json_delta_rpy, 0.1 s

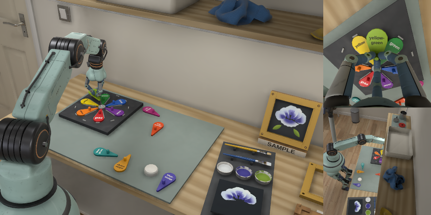R 616 293 79, 1 12 -99, 53 -84 -9, 8, tips 0 -13 145, 9 6 145, -10 6 145. Base. Camera -472 -698 912, 73 42 -54, 50 -86 1

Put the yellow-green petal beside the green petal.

{"arm": {"position": {"x": -0.4, "y": 0.2, "z": -6.1}, "rotation": {"roll": -0.3, "pitch": -0.4, "yaw": -0.7}, "grip": 0.00}}
